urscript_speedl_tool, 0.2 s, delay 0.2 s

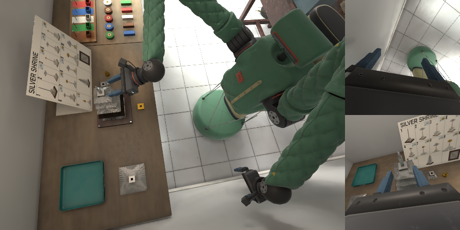R -209 615 308, -87 47 -15, -16 0 99, 54. L 393 750 -82, 0 100 0, -38 0 93, 110. Base. Camera 880, 8 95 30, 100 -9 0

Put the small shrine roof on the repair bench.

speedl(in_tool([-0.039, -0.001, 0.104, 0.00, 0.00, 0.00]), a=5) # right
rq_move(131) # right
speedl(in_tool([0.002, 0.000, 0.001, 0.00, 0.00, 0.00]), a=5) # left
rq_move(0) # left
set_base([0.000, 0.000, 0.00])
